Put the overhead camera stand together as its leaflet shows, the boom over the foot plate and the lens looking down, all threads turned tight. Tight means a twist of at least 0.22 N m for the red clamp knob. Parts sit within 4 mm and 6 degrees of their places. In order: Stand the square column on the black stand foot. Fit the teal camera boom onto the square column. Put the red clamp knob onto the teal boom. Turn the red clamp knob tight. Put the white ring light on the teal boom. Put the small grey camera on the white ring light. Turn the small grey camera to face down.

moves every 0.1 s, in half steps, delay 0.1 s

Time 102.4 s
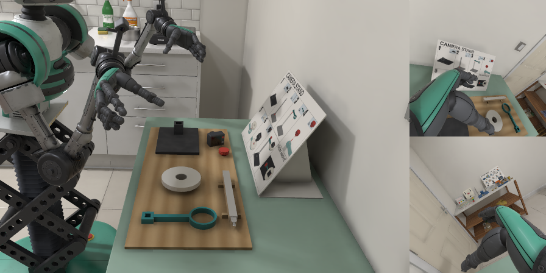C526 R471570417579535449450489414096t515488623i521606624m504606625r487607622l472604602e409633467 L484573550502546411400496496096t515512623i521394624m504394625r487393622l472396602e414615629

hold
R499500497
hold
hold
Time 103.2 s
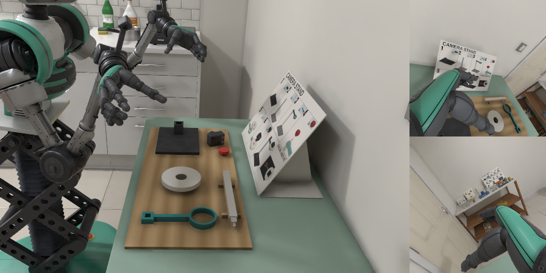C526 R472569420579534449450488414096t515488623i521606624m504606625r487607622l472604602e409633468 L485574553502546411400495496096t515512623i521394624m504394625r487393622l472396602e414615629

hold
Rr500497501
Ri501500500m501500500r500476499l501488505
Ri502500500m502500500r501442481l504457504
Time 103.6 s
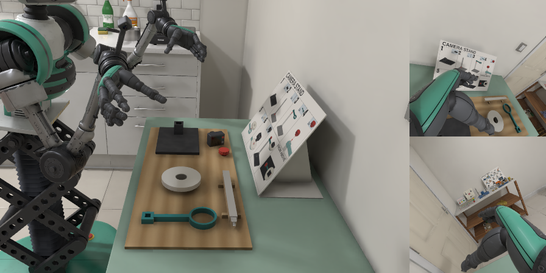C526 R472569420579534449450488414096t515488623i521606624m504606625r487605622l472604602e409633468 L485574553502546411400495496096t515512623i521394624m504394625r487393622l472396602e414615629

Rr502439455l507437481
Ri502500500r503460449l506449456
Rl503476456
Rl501498474
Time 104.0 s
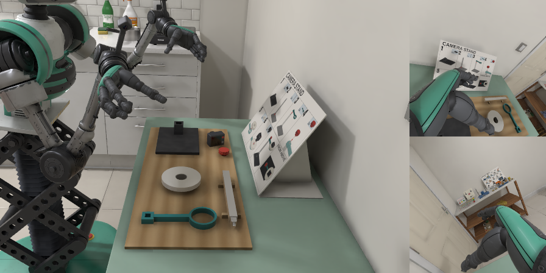C526 R472569420579534449450488414096t515488623i523605624m506606625r490540576l479538576e409633468 L485574553502546411400495496096t515512623i521394624m504394625r487393622l472396602e414615629

Rl500500494
R505496498496498500500t500503501i500493501m500496500r500501496l500501497 L503496506
R527484496486494501500t500509501i500488501m500490500 L511490526
R550470495472488501500t500511501i500486501m500488500 L520482547501502498500
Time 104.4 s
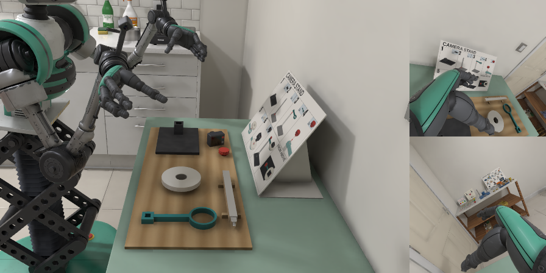C526 R473569420579533449451486414096t515489623i524601625m506604625r490540568l478539561e409633468 L486573554502546411400495496096t515512623i521394624m504394625r487393622l472396602e414615629

R573458495458480498500t500511500i500488500m500488500 L526478561
R587450498448474495500t500511500i500489500m500488500 L529476565
R596444510442470494500t500513500i500489500m500488500 L526474566
R599444523441466491500t500514500i500489500m500488500 L526472566
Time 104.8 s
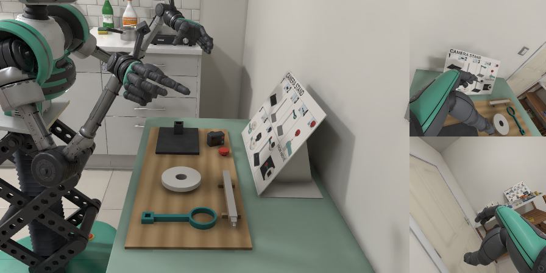C526 R490559420587517454463459416069t515504624i524585626m506589625r490540566l478539560e408631459 L491568567501546411400496497096t515512623i521394624m504394625r487393622l472396602e415611633

R596450537440462489500t500512500i500488500m501488500 L526474566
R588458551442458490500t500511500i500495500m501489500 L526474566
R580470563444454491500t500508500i500495500m500495500 L524474565
R573482572447452492500t500502500m500496500 L522476561499498502500
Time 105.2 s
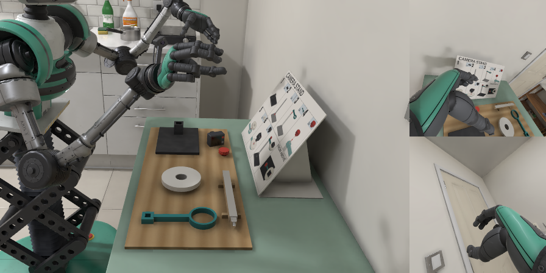C526 R510548429597495477480429433041t515518624i524574626m507574625r490540566l478539560e406626446 L496563581501546411400496497096t515512623i521394624m504394625r487393622l472396602e417606636

R565500582450448496500t500499500i500499500m500499500 L518480551
R559516590454446501500t500505499i500496499m500495499r500500499l501500499 L512484538
R550534590457444509500t500502500i500500499m500499500r499500500 L506492519
R541550590458444516500t500505499i500497499m500497499r500500499
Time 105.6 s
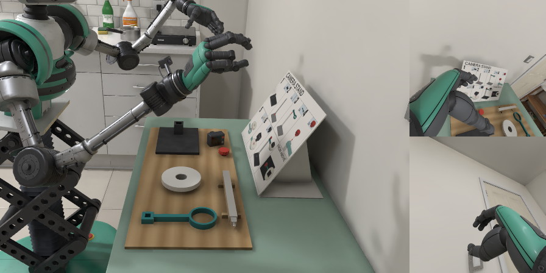C526 R525550451598494521503408461033t515523624i524570625m506570625r490540566l479539559e408621440 L500559591502545411400496496096t515512623i521394624m504394625r487393622l472396602e419601638

R532568585461446522500t500499500i500502500m500502500r500500501
R526582579463448530500
R518596568466450539500i500502501
R510606553468456544500
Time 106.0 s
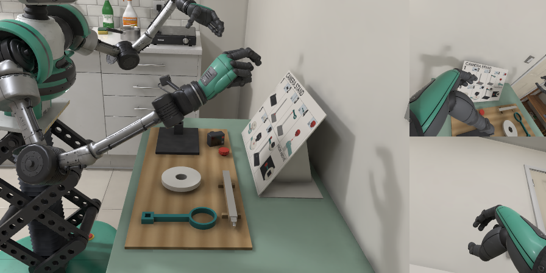C526 R530565467584519550528404489034t515522624i524572625m506572625r490540566l479539559e410618439 L500559591502545411400496496096t515512623i521394624m504394625r487393622l472396602e419601638

R504614539470464552500
R499618524472472557500
R494622506472482562500
R490620493473490565500
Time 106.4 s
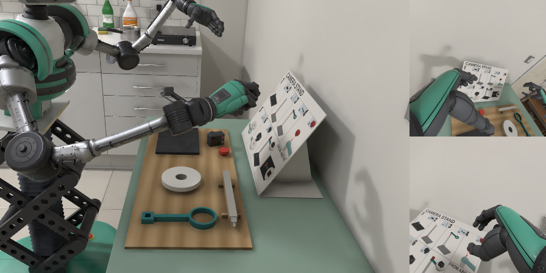C526 R530594475552562559564426521035t515522624i524572626m506572625r490540566l479539559e411604427 L500559591502545411400496496096t515512623i521394624m504394625r487393622l472396602e419601638

R487616477474502566500
R486610467475510564500
R486604459474520561500
R487596452475528557500
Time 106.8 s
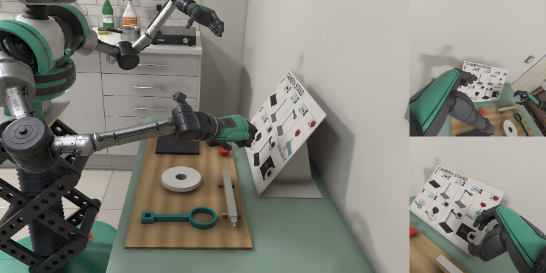C526 R526619468519588543591468526035t515522624i524572626m506572625r490540566l479539559e413595424 L500559591502545411400496496096t515512623i521394624m504394625r487393622l472396602e419601638

R488584451475532548500
R491572457476532537500
R496562473482526525500e512494507
R499546488489516512500
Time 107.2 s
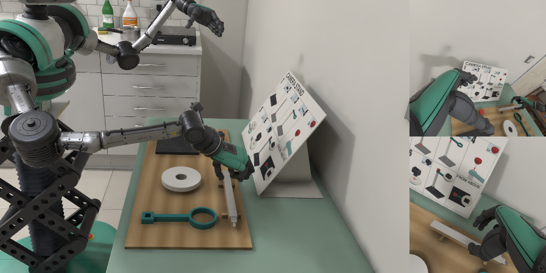C526 R523634459501596527600496509035t515522624i524572626m506572625r490540566l479539559e416593424 L500559591502545411400496496096t515512623i521394624m504394625r487393622l472396602e419601638

R498524495
R498506499497502501500
hold
R500498500
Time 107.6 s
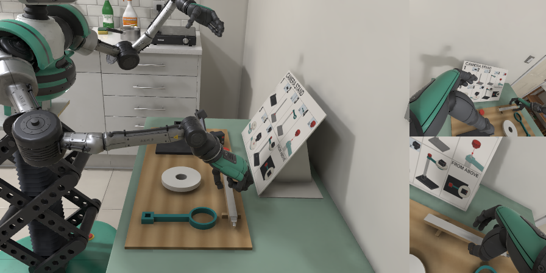C526 R523639458499597524600500504035t515522624i524572626m506572625r490540566l479539559e417593425 L500559591502545411400496496096t515512623i521394624m504394625r487393622l472396602e419601638

R502502501
R503512504
R501522507500498500500t500503501i500495500m500497501
R502530510t500504501i500494500m500496501
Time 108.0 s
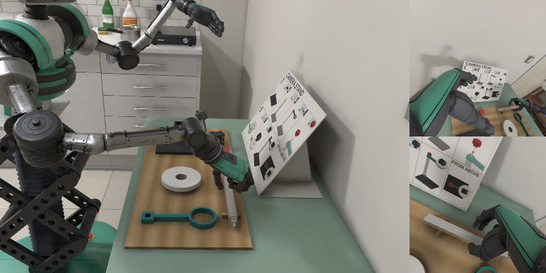C526 R523642458499597524600500505034t515522624i524571626m506572625r490540566l479539559e417594426 L500559591502545411400496496096t515512623i521394624m504394625r487393622l472396602e419601638

R502530510t500504500i500494500m500495500
R501530507t500506500i500494500m500494500
R500528504t500506500i500494500m500494500
R500522504i500494500m500495500
